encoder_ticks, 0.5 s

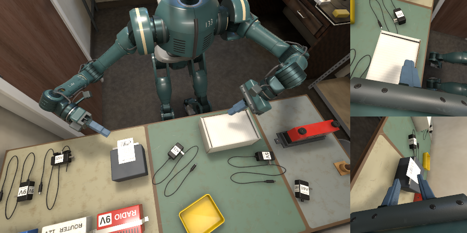R joints 2 57 32 97 -73 85 -138, 440 -426 105, 57 68 -47, 31 35 88, 39. L joints 83 33 -59 93 -77 86 -31, 483 50 148, 0 -58 -81, -100 3 -2, 0. Torso joints 254. Base. Camera 706 -229 679, -43 11 -90, 24 97 1
2073,2695,2413,3153,1217,3013,476,39,2988,2426,1371,3104,1174,3026,1690,0,254,0,0,2048

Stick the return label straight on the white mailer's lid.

2121,2686,2310,3170,1189,2951,492,39,2988,2426,1371,3104,1174,3026,1690,0,254,0,0,2048
